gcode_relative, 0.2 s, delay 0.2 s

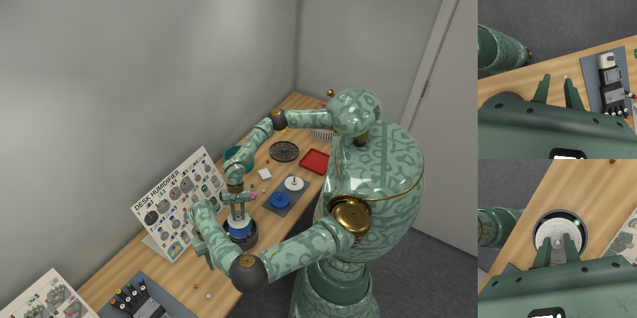R 443 78 138, -15 36 -92, 90 44 3, 25. L 435 334 214, -23 25 -94, 74 67 0, 28. Base. Camera 132 837 1251, 26 -67 -69, -95 -30 -6

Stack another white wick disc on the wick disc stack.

T1 G91 G1 X0.0 Y0.0 Z-13.2 A0.0 B0.0 C0.0 S0.2
